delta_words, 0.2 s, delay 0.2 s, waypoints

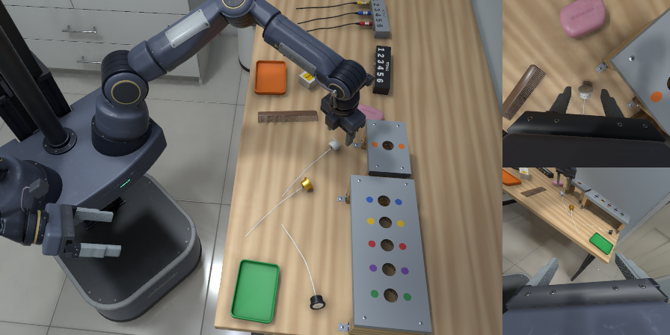R -296 797 356, 85 51 14, 39 -44 -81, 110. L 223 929 698, 10 99 9, 62 0 -79, 56. Camera 992, -1 84 54, 100 2 0

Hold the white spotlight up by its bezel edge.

R right 0 tipaway 0 L down 4 away 1 tipaway 0
